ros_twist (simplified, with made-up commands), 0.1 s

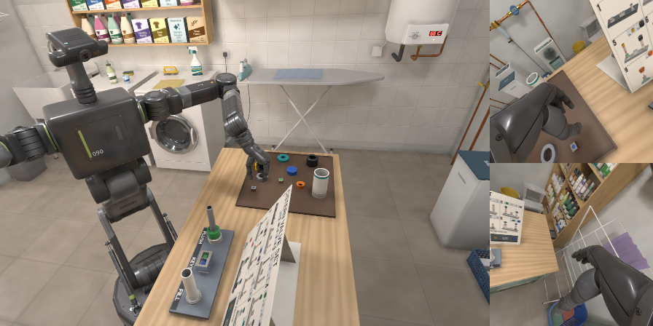R 543 -269 1319, 0 0 -100, 100 0 0, 96, tips 15 -12 123, 21 106 124, 4 106 125, -13 107 122, -28 104 102. L 391 428 985, 5 -17 -98, -84 -54 5, 20, tips 15 -20 125, 15 -68 126, 6 -43 74, -10 -40 66, -22 -39 60. Base. Camera 1071 -82 1654, -68 46 -57, 59 80 -6

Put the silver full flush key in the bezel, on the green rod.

right_twist: {linear: {x: 0.000, y: 0.000, z: 0.000}, angular: {x: 0.00, y: 0.00, z: 0.00}}
right_gripper: {position: 0.096}
right_thumb: {thumb_x: 0.000, thumb_y: 0.000, thumb_z: 0.000}
right_index: {index_x: 0.000, index_y: 0.000, index_z: 0.000}
right_middle: {middle_x: 0.000, middle_y: 0.000, middle_z: 0.000}
right_ring: {ring_x: 0.000, ring_y: 0.000, ring_z: 0.000}
right_little: {little_x: 0.000, little_y: 0.000, little_z: 0.000}
left_twist: {linear: {x: -0.047, y: 0.210, z: -0.040}, angular: {x: 0.20, y: 0.10, z: 0.45}}
left_gripper: {position: 0.017}
left_thumb: {thumb_x: -0.001, thumb_y: -0.006, thumb_z: -0.012}
left_index: {index_x: 0.000, index_y: 0.027, index_z: -0.012}
left_middle: {middle_x: 0.000, middle_y: 0.000, middle_z: 0.000}
left_ring: {ring_x: 0.000, ring_y: 0.000, ring_z: 0.000}
left_little: {little_x: 0.000, little_y: 0.000, little_z: 0.000}
cmd_vel: {linear: {x: 0.000, y: 0.000}, angular: {z: 0.00}}
